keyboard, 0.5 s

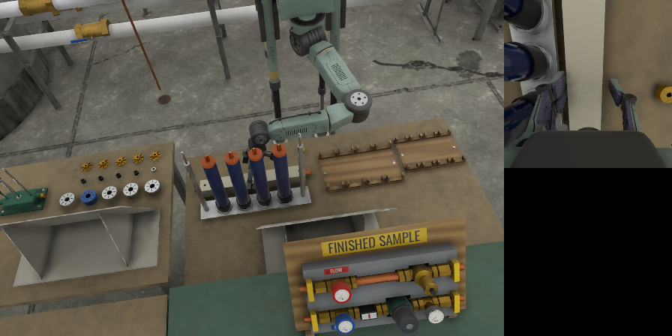R -177 1286 925, -25 96 -8, -8 6 99, 70. Base. Camera 2007, -11 79 60, 99 13 0

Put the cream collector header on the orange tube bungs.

> f14 w7 i3 x11
